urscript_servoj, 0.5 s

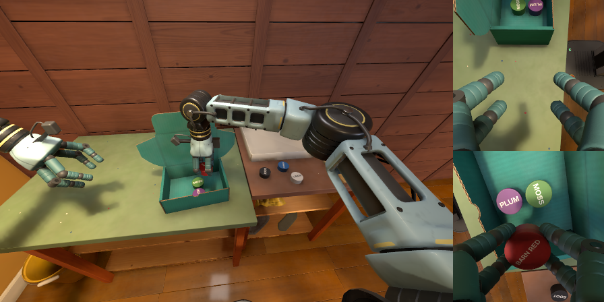R joints 102 16 -96 78 -78 90 -104, 505 -27 130, 0 0 -100, 97 -25 0, 24, tips 19 -21 130, 19 19 130, -19 22 131, -19 -23 131. L joints 87 65 -69 83 -60 95 -156, 499 291 197, 0 -58 -82, -100 0 0, 51, tips 19 34 131, 19 -34 131, -19 -34 131, -19 34 131. Torso joints 620. Base. Head -13 40. Camera 137 -17 510, 74 -17 -65, -22 -97 0
servoj([1.7880, 0.2749, -1.6678, 1.3677, -1.3583, 1.5794, -1.8082]) # right
rq_move(201) # right
set_thumb([0.019, -0.021, 0.130]) # right
set_index([0.019, 0.019, 0.130]) # right
set_middle([-0.019, 0.022, 0.131]) # right
set_ring([-0.019, -0.023, 0.131]) # right
servoj([1.5168, 1.1395, -1.2129, 1.4458, -1.0497, 1.6554, -2.7294]) # left
rq_move(137) # left
set_thumb([0.019, 0.034, 0.131]) # left
set_index([0.019, -0.034, 0.131]) # left
set_middle([-0.019, -0.034, 0.131]) # left
set_ring([-0.019, 0.034, 0.131]) # left
set_torso([0.620])
set_base([0.000, 0.000, 0.0000])
set_head([-0.2242, 0.6993])

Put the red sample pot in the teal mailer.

servoj([1.7337, -0.0664, -1.6530, 1.0266, -1.3853, 1.5702, -2.0528]) # right
rq_move(235) # right
set_thumb([0.019, -0.014, 0.128]) # right
set_index([0.019, 0.006, 0.126]) # right
set_middle([-0.019, 0.007, 0.126]) # right
set_ring([-0.019, -0.007, 0.126]) # right
servoj([1.5175, 1.1379, -1.2128, 1.4477, -1.0497, 1.6544, -2.7262]) # left
set_index([0.019, -0.034, 0.132]) # left
set_middle([-0.019, -0.034, 0.132]) # left
set_base([0.000, 0.000, 0.0001])
